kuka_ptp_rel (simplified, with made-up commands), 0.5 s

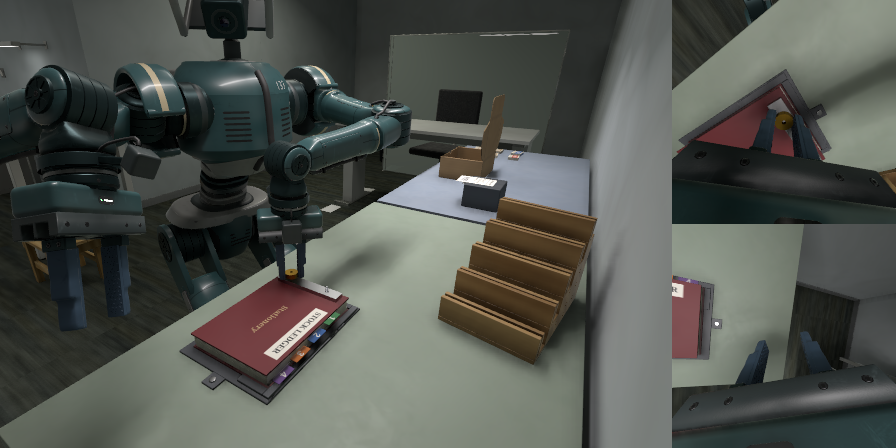R joints 61 79 -47 110 -112 89 -9, 467 -446 184, 40 -20 -90, 51 -77 39, 46. L joints 85 -6 -95 85 -94 85 -122, 368 -122 56, 0 0 -100, 55 84 0, 23. Torso joints 325. Base. Camera 849 -502 410, -64 66 -39, 72 70 1

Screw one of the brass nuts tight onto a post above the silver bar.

R: PTP_REL {A1 -0.01, A2 0.05, A3 0.01, A4 0.04, A5 0.02, A6 -0.03, A7 0.01}
L: PTP_REL {A1 0.04, A2 -0.25, A3 -0.07, A4 -0.09, A5 -0.11, A6 0.17, A7 10.45}
L: GRIP(38.3)
